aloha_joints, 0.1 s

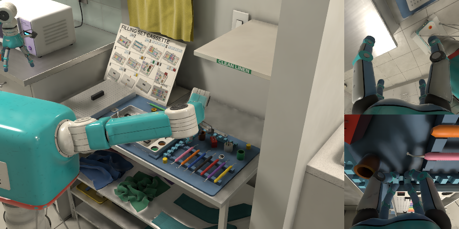R joints 82 98 -88 94 -63 66 70, 452 -493 777, 8 24 -97, -46 87 17, 19, tips 0 -16 123, 17 0 123, 0 16 122, -16 0 123. L joints 100 69 -50 106 -65 114 -22, 410 249 1010, 0 0 -100, 0 -100 0, 126, tips 0 73 123, 73 0 123, 0 -73 123, -73 0 123. Torso joints 266. Base. Camera -860 -922 1789, 78 29 -55, 35 -94 0
[1.754, 1.199, -0.880, 1.854, -1.135, 1.986, -0.383, 1.00, 0.000, 0.073, 0.123, 0.073, 0.000, 0.123, 0.000, -0.073, 0.123, -0.073, 0.000, 0.123, 1.424, 1.706, -1.541, 1.641, -1.094, 1.149, 1.218, 0.15, 0.000, -0.016, 0.123, 0.017, 0.000, 0.123, 0.000, 0.016, 0.122, -0.016, 0.000, 0.123, 0.266, 0.000, 0.000, 0.000]

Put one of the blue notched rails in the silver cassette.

[1.754, 1.199, -0.880, 1.854, -1.135, 1.986, -0.382, 1.00, 0.000, 0.073, 0.123, 0.073, 0.000, 0.123, 0.000, -0.073, 0.123, -0.073, 0.000, 0.123, 1.424, 1.708, -1.540, 1.640, -1.093, 1.151, 1.216, 0.02, 0.000, 0.005, 0.110, -0.012, 0.000, 0.103, 0.000, -0.013, 0.103, 0.013, 0.000, 0.104, 0.266, 0.000, 0.000, 0.000]
